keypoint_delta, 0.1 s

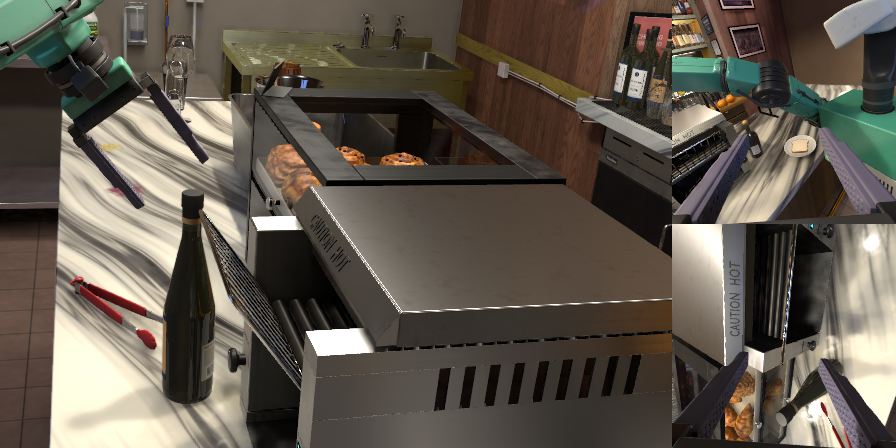R -168 337 981, 59 79 17, -77 61 -21, 80. L -529 237 744, 86 18 -48, -51 13 -85, 80. Camera 743, 3 36 93, 100 -8 0

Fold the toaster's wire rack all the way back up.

R501499498 L500500500500500500500500500
